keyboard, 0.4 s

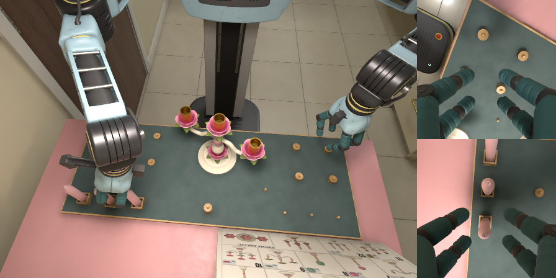R -211 537 179, -31 95 0, 0 0 100, 37, tips 19 -26 131, 19 27 131, -19 27 131, -19 -27 131. L 309 554 312, 0 100 0, 36 0 -93, 26, tips 19 21 131, 19 -21 131, -19 -21 131, -19 21 131. Base. Camera 696, -1 87 48, 100 1 0

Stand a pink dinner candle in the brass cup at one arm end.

R> f25 s2 x1 L> x1
